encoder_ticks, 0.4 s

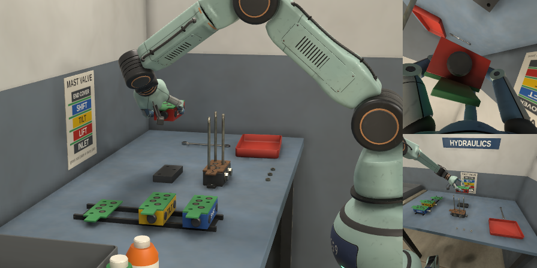R joints 28 31 84 -61 65 31, 401 -457 199, -31 -78 -54, 91 -40 6, 35, tips 0 -61 146, 7 5 145, -4 5 146. Torso joints 199. Base. Camera 583 1232 505, -17 -96 -22, -98 17 0
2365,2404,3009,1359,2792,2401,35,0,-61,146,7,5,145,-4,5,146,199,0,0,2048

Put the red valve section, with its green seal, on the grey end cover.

2355,2491,3014,1318,2756,2492,20,0,-31,143,-15,-12,126,10,-17,130,199,0,0,2048
